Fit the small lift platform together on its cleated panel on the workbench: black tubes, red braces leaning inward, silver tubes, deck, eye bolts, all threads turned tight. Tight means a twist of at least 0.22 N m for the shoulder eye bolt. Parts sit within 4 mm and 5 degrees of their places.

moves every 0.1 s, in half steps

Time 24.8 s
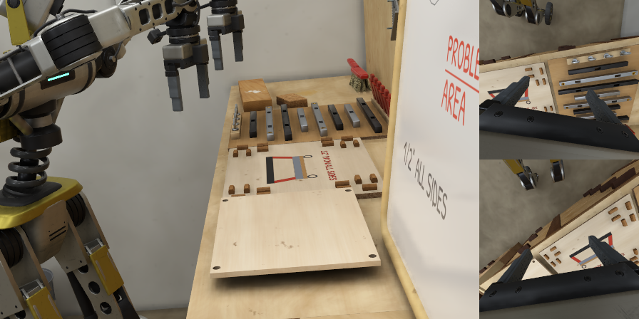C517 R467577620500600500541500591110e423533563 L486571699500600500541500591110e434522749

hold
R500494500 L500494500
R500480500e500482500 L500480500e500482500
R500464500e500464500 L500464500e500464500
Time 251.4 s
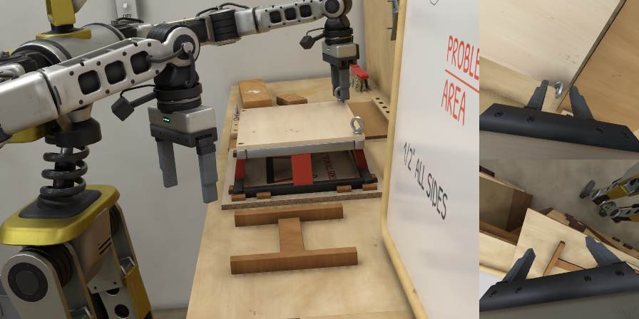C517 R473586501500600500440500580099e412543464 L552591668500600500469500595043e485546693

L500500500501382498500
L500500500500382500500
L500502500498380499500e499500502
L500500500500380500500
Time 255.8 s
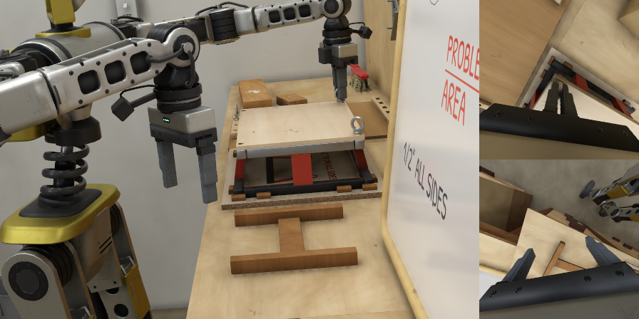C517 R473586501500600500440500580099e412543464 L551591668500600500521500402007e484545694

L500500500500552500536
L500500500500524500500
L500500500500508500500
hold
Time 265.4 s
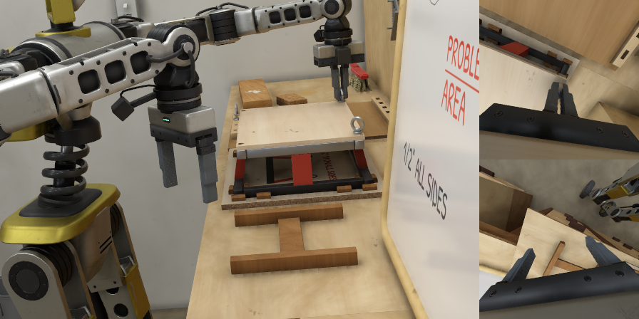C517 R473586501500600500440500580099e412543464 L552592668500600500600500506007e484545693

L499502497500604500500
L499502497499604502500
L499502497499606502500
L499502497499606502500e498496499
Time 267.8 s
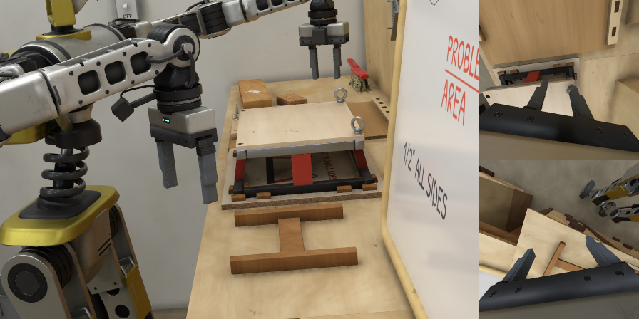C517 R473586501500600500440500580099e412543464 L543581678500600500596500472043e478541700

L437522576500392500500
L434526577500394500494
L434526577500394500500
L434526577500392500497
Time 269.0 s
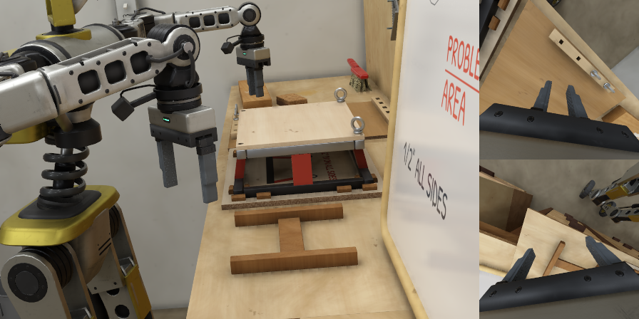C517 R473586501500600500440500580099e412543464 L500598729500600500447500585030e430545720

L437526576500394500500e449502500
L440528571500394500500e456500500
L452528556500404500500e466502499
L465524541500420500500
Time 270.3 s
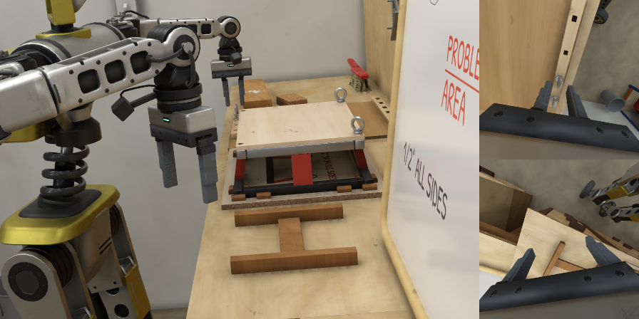C517 R473586501500600500440500580099e412543464 L486606745500600500400500503030e419545720

L500516500
L501526498
L501530498
L500530500
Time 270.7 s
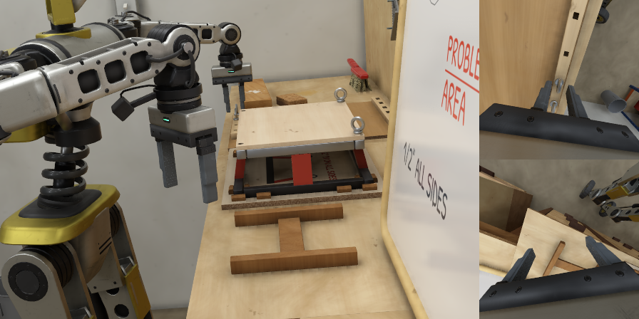C517 R473586501500600500440500580099e412543464 L486611745500600500400500503030e419546720

L500524500
L500516500
L500508500
hold
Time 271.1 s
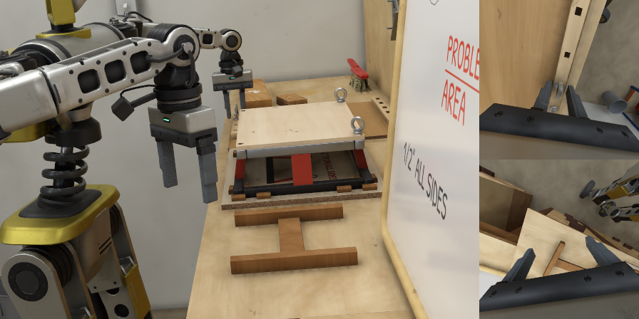C517 R473586501500600500440500580099e412543464 L486615745500600500400500503030e420546720

hold
L500500500500498500470
hold
hold
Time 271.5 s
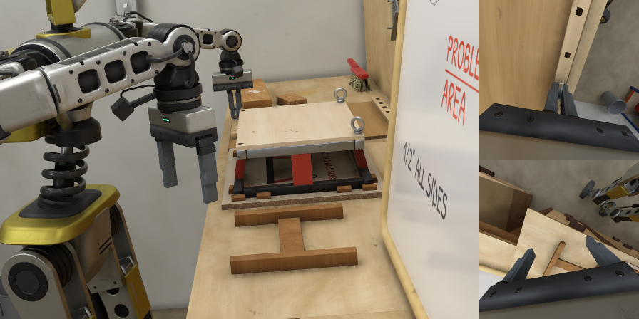C517 R473586501500600500440500580099e412543464 L486615745500600500400500502007e420546720

hold
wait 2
L500494500
L500486500500498500500
L500474500502494501500
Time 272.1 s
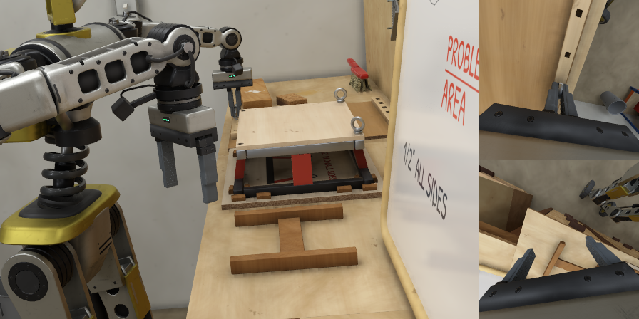C517 R473586501500600500440500580099e412543464 L486613745500600500400500501007e420546720

L503466499500492500500
L514458496500492500500
L524456491500490500500
L535458476500488500500e524504504
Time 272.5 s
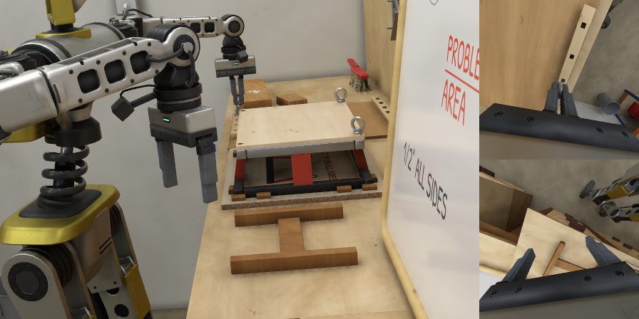C517 R473586501500600500440500580099e412543464 L490604743500600500400500493007e421545720

L539462460500488500500e525506502
L534466437500490500500
L520470416500490500500
L508470395500488500500
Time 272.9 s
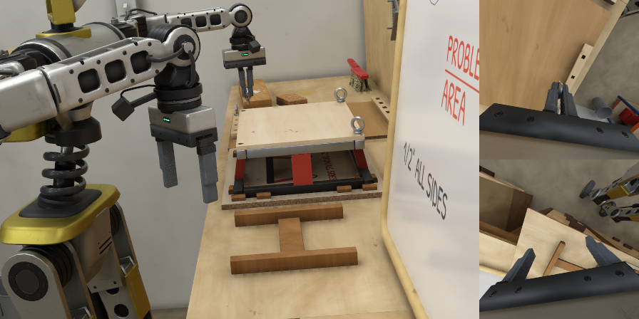C517 R473586501500600500440500580099e412542464 L496598731500600501401500486007e424545720

L499472384499488502500
L494472380497488501500e504504501
L495472378498490499500e513506500
L495472378498490499500e525504500
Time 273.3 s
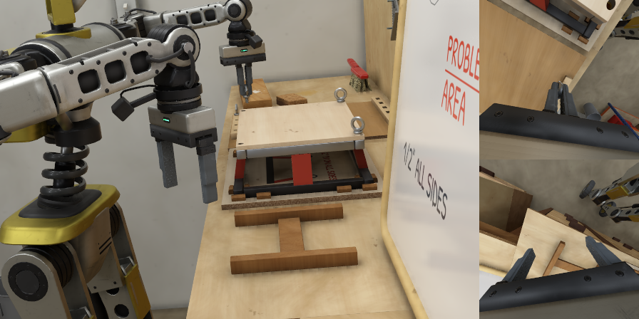C517 R473586501500600500440500580099e412543464 L495591702500600501403501477007e425545720

L493474377497488501500e540502501
L493476382499488502500
L493478388499488502500
L496486406497490501500
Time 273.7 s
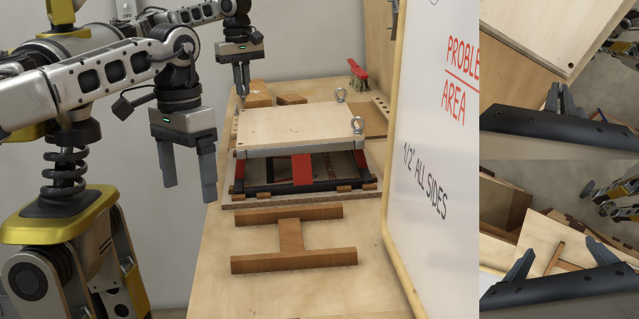C517 R473586501500600500440500580099e412543464 L493586677500600501405500469007e435545720

L496494429498492499500
L498502457498494499500
L499506478498496499500
hold
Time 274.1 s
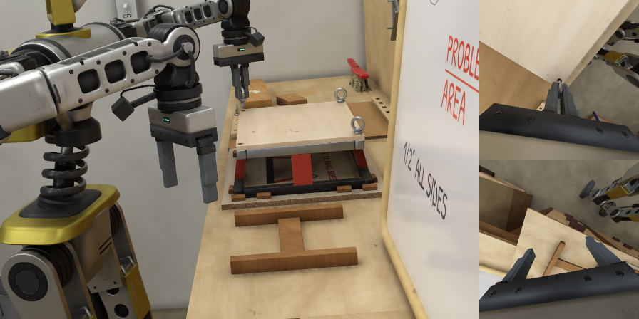C517 R473586501500600500440500580099e412543464 L493586669500600500406500465007e442545719

L501502498
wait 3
L499502502
L499506504500502500500
L499508504
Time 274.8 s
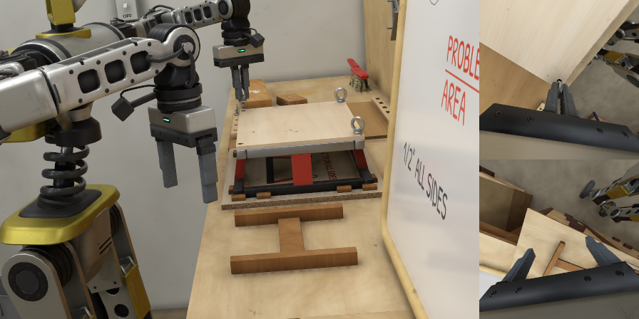C517 R473586501500600500440500580099e412543464 L493587669500600500406500466007e442545719

L499512502500502500500
L500514500
L500516500
L499514502
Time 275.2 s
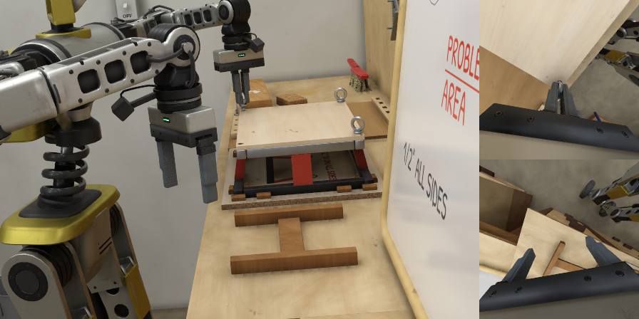C517 R473586501500600500440500580099e412543464 L493590670500600500406500466007e441545719

L500510500
L500506500
hold
hold
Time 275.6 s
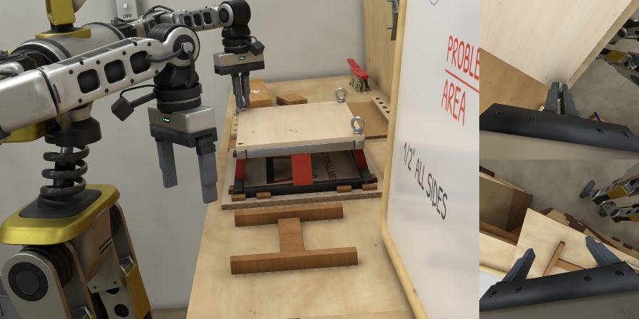C517 R473586501500600500440500580099e412542464 L493591670500600500406500466007e441545719

L500504500500550500500
L500504500500600500500
L500504500500618500500
L500504500500620500500
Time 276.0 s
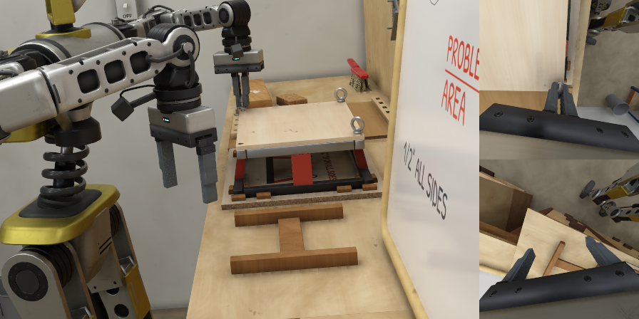C517 R473586501500600500440500580099e412543464 L493591670500600500406500534007e441545719

L500504500500622500500
L500504500500622500500
L500504500500622500500
L500504500500620500500e506506500
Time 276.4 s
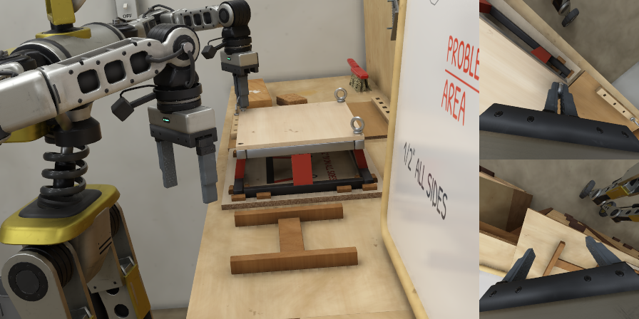C517 R473586501500600500440500580099e412543464 L493591670500600500468500595007e441544719

L500504500500620500500
L500504500500622500500
L500504500500622500500
L500504500500622500500
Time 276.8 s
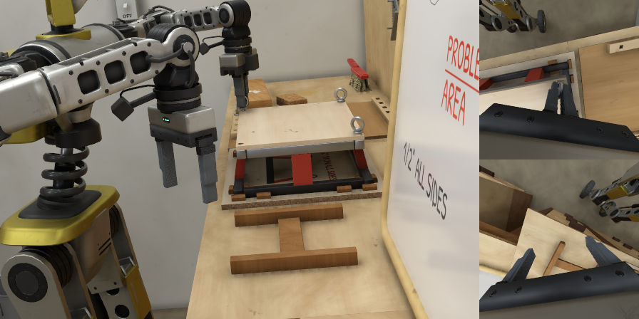C517 R473586501500600500440500580099e412543464 L493591670500600500554500584007e441545719

L500504500500622500500
L500504500500622500500
L500504500500620500500
L500504500500620500500
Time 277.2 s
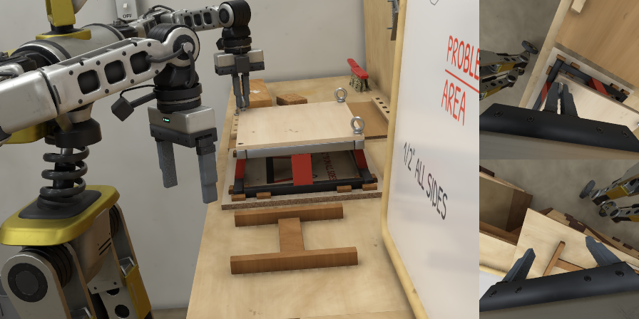C517 R473586501500600500440500580099e412543464 L493591670500600500599500511007e441545719

L500504500500622500500
Re501500498 L500504500500622500500e502506501
L500504500500622500500
L500504500500622500500
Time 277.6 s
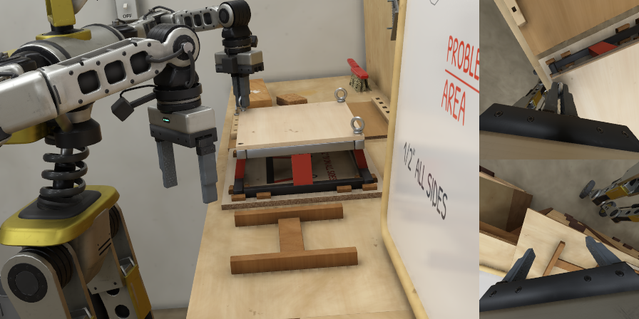C517 R473586501500600500440500580099e412543464 L493591670500600500570500429007e441545719

L500504500500620500500
L500504500500620500500
L500504500500622500500
L500504500500616500500
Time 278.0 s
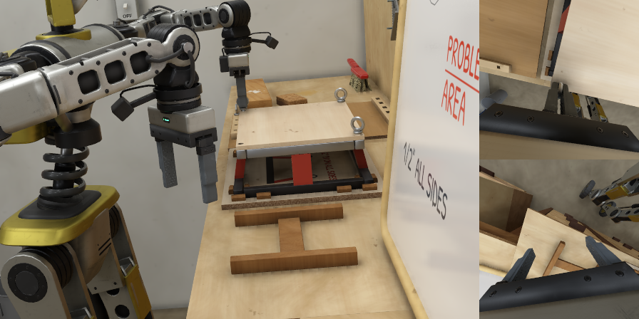C517 R473586501500600500440500580099e412543464 L493591670500600500489500401007e441545719

L500504500500588500500
L500504500500554500536
L500504500500526500500
hold
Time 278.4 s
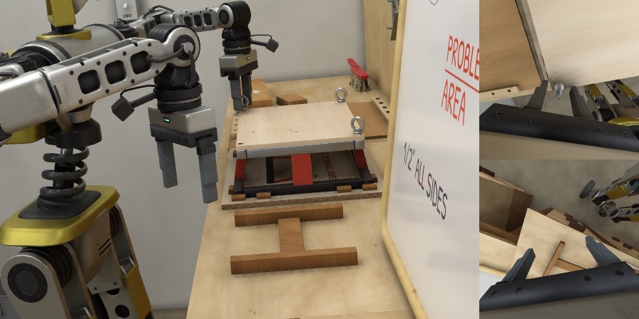C517 R473586501500600500440500580099e412543464 L493592670500600500456500410043e441545719

hold
L500498500500492500500
L500498500500450500500
L500500500500406500500
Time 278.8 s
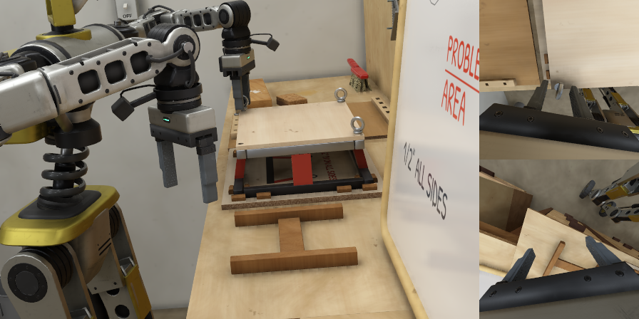C517 R473586501500600500440500580099e412543464 L493592670500600500480500402043e441545719

L500500500500386500500
Re501500498 L500500500500382500500e503506499
L500500500500380500500
L500500500500380500500
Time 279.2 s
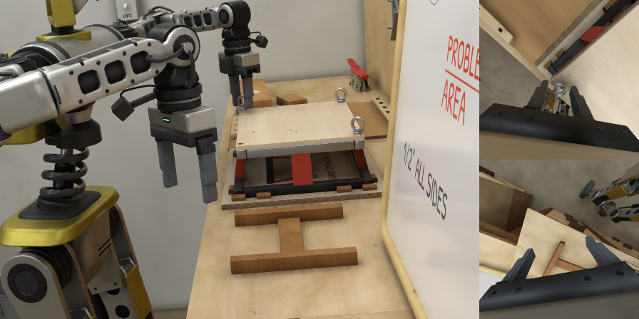C517 R473586501500600500440500580099e412543464 L493592670500600500563500422043e441545719

L500500500500380500500
L500500500500380500500
L500500500500380500500
L500500500500380500500
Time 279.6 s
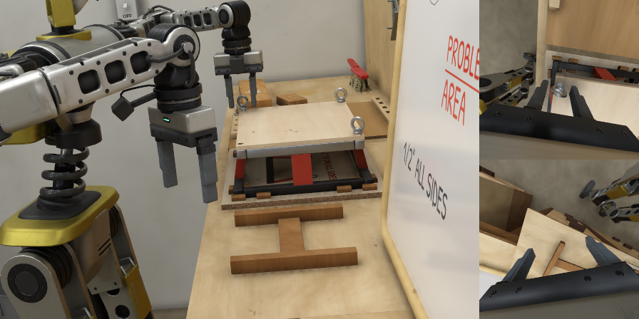C517 R473586501500600500440500580099e412543464 L493592670500600500600500501043e440545719

L500498500500380500500
L500498500500380500500
L500500500500380500500
L500500500500380500500
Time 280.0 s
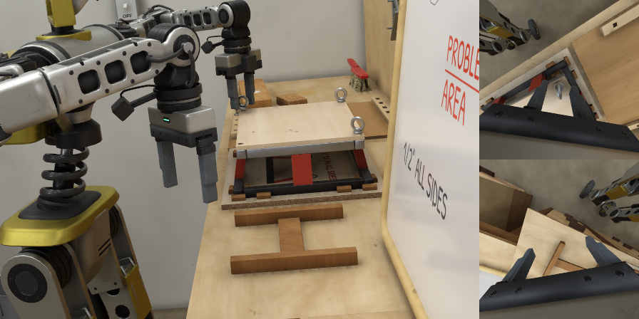C517 R473586501500600500440500580099e412543464 L493591670500600500562500579043e440544719

L500500500500380500500
L500500500500380500500
L500500500500380500500
L500500500500380500500
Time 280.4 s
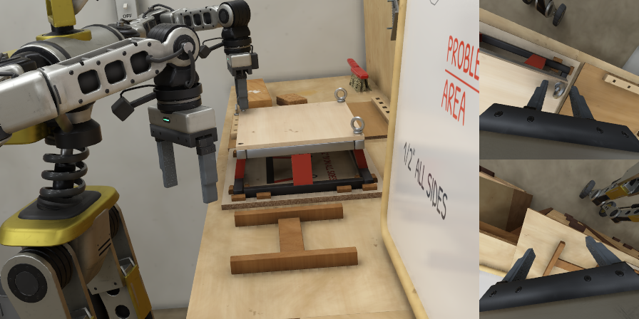C517 R473586501500600500440500580099e412543464 L493591670500600500488500599043e441544719

L500500500500380500500
L501500498500380500500
L501500498500382500500
L500500500500382500500
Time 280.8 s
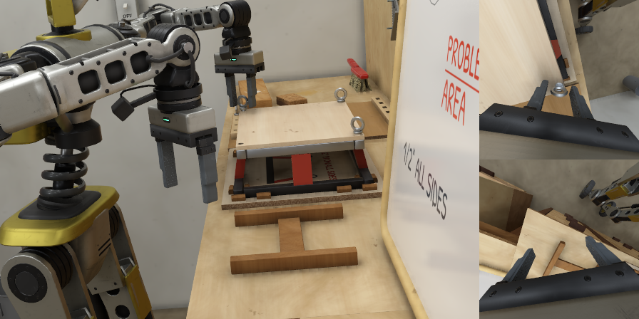C517 R473586501500600500440500580099e412543464 L493591669500600500410499544043e441543719

L500500500500380500500
L500500500500384500500
L500498500500414500500
L500498500500448500500
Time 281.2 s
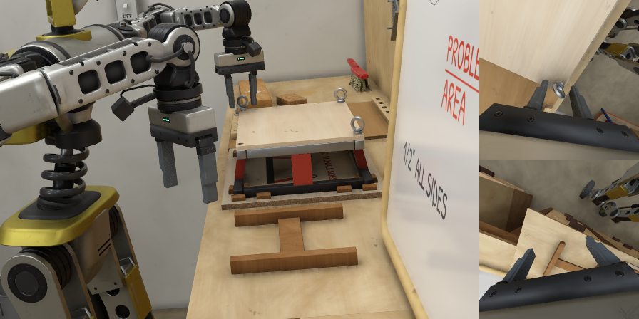C517 R473586501500600500440500580099e412543464 L493591670499600500404500473043e441543719

L500500500500476500500
hold
hold
L499500502500500500492
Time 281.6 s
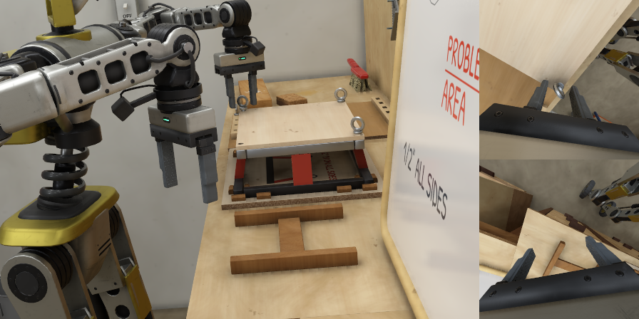C517 R473586501500600500440500580099e412543464 L493591670500600500406500466043e441543719

L499500502500500500460
L500500500500500500461
hold
hold
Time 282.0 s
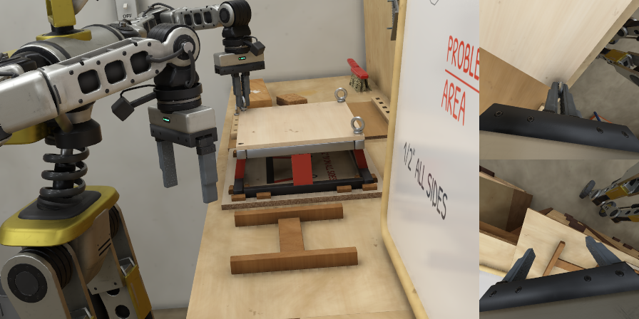C517 R473586501500600500440500580099e412543464 L493591670500600500406500466007e441543719

L500500500500510500500
L500500500500550500500
L500500500500594500500
L500502500500616500500
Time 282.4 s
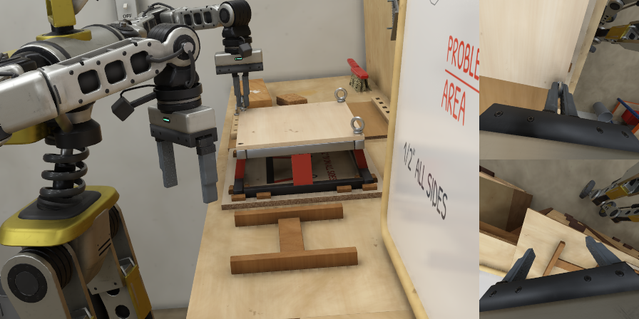C517 R473586501500600500440500580099e412543464 L493591670500600500401500513007e441543719

L498502499500620500500
L498502499500620500500
L500502500500620500500
L500502500500620500500
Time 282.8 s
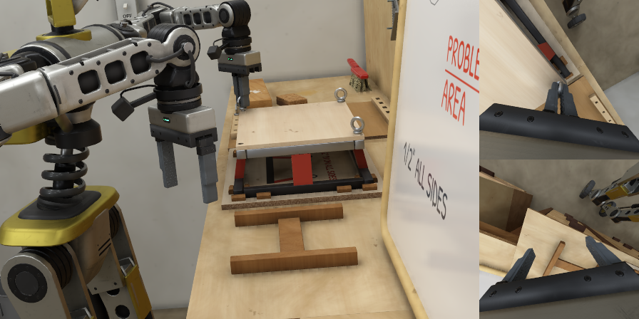C517 R473586501500600500440500580099e412543464 L493591670500600500448500586007e440542719

L500502500500620500500
L498502499500620500500
L497502501502620501500
L499502502501620503500
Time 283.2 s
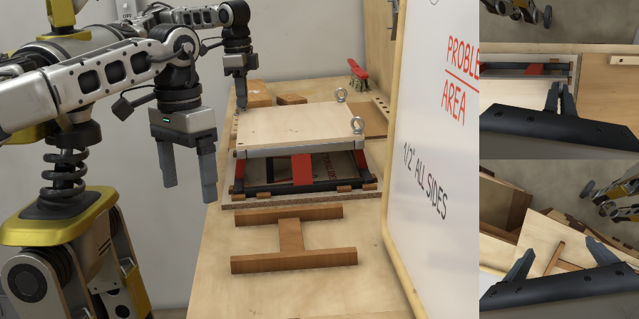C517 R473586501500600500440500580099e412543464 L493591669501600500524500597007e440542719

L499502502499620502500e504508501
L499500502500620500500
L499500502500620500500
L499500502500620500500
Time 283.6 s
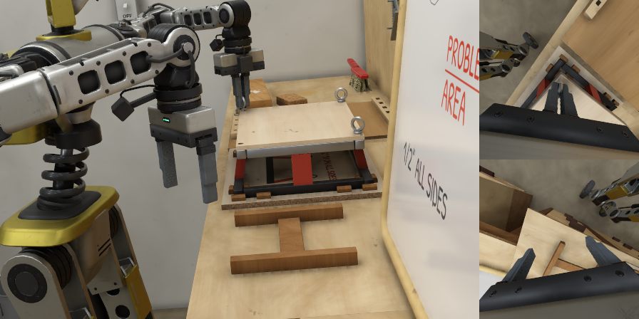C517 R473586501500600500440500580099e412543464 L493591669500600500595500532007e441543719

L501500504500620500500
L501500504500620500500
L501502503500618500500
L501500503500618500500
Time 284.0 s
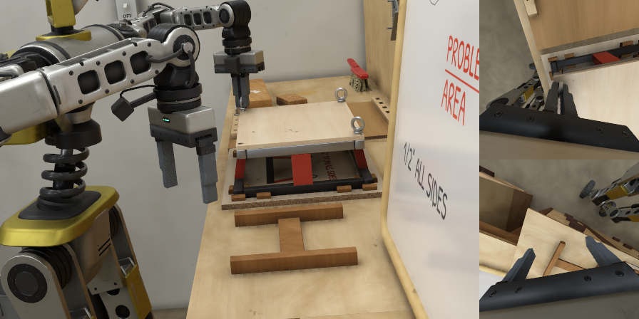C517 R473586501500600500440500580099e412543464 L493591669499600500584500446007e441543719

L501500503500620500500
L501502503500620500500
L501502503500620500500
L501502503500620500500
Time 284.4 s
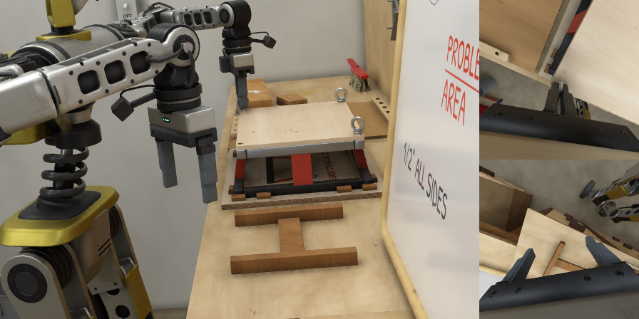C517 R473586501500600500440500580099e412543464 L493591670499600500510500401007e441543719

L502502501500614500500
L500500500500586500500e499506504
L500500500500554500536
L500500500500526500500
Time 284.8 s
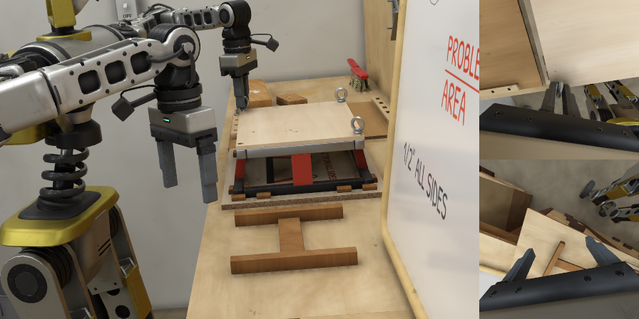C517 R473586501500600500440500580099e412543464 L493591670499600500456500410030e441543719

hold
hold
L500500500500490500500
L500500500500450500500
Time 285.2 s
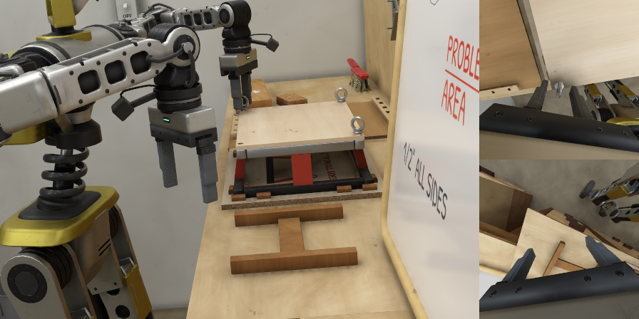C517 R473586501500600500440500580099e412543464 L493591670499600500462500408043e441543719

L500500500501406498500
L500500500501384498500
L500500500500380500500
L500500500500380500500
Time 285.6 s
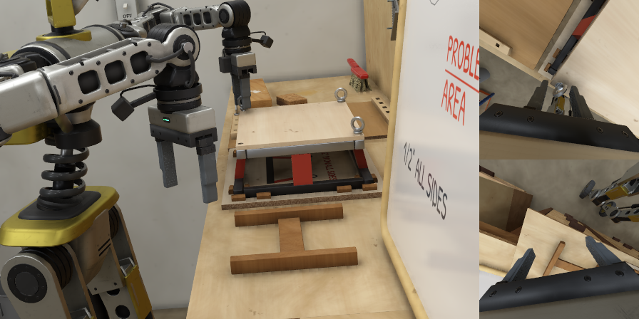C517 R473586501500600500440500580099e412543464 L493591670500600500544500410043e440543719

L500500500500380500500
L500500500500380500500
L500500500500380500500
L500502500500380500500e504506501
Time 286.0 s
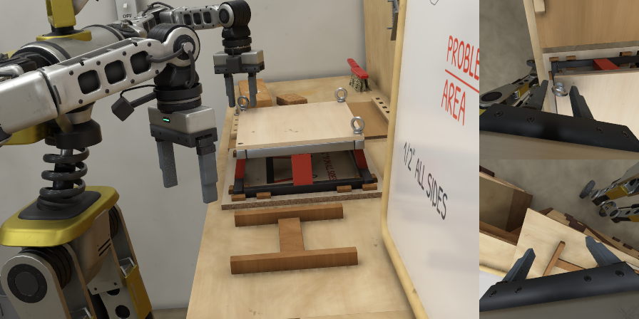C517 R473586501500600500440500580099e412543464 L493592670500600500598500479043e440542719

L500502500500380500500
L501500498500382500500
L500500500500382500500
L500500500500380500500
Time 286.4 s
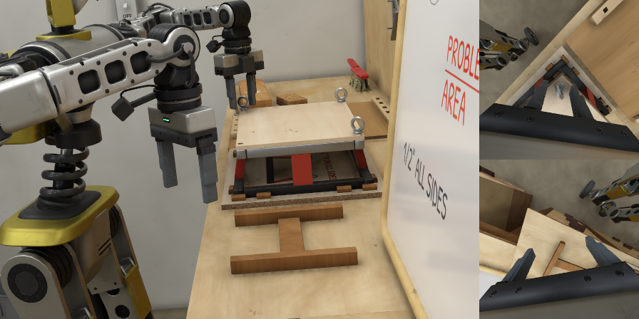C517 R473586501500600500440500580099e412543464 L493592670500600500578500562043e440543719

L500500500500380500500
L500500500500380500500
L500498500500380500500
L500500500500380500500
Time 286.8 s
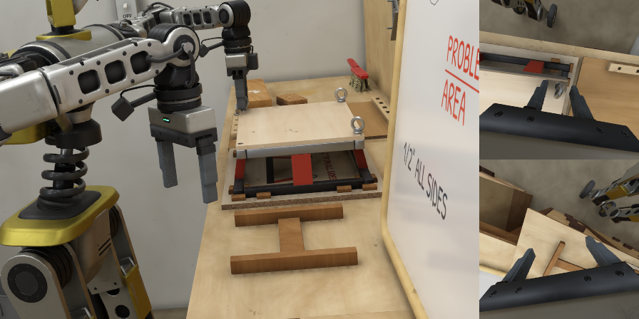C517 R473586501500600500440500580099e412543464 L493591670500600500500500600043e440542719

L500500500500380500500
L500500500500380500500
L500500500500380500500e502504501
L500500500500380500500
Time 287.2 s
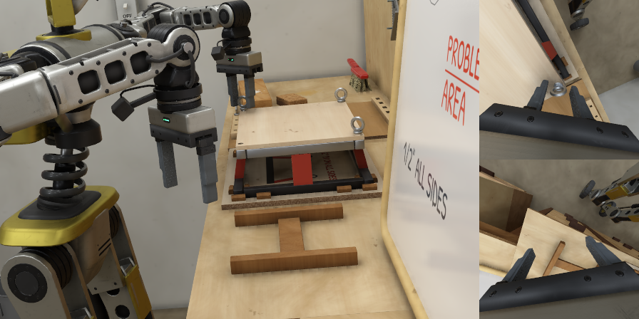C517 R473586501500600500440500580099e412543464 L493592670500600500422500562043e440542719

L500500500500380500500
L500500500500380500500
L500500500500386500500
L500500500500414500500
